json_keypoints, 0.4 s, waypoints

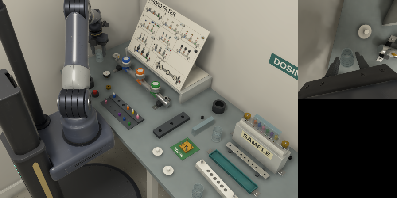R 404 434 849, 1 -1 -100, 58 -82 1, 51. Base. Camera -233 -850 1892, 43 57 -70, 79 -61 -1
{"arm": {"points": [403.0, 435.2, 968.9, 383.2, 463.3, 848.6, 424.1, 405.4, 849.3]}, "base": [0.0, 0.0, 0.000]}

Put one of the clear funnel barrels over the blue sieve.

{"arm": {"points": [402.7, 435.3, 967.9, 387.7, 457.1, 847.7, 419.4, 412.2, 848.2]}, "base": [-0.2, 0.0, 0.000]}
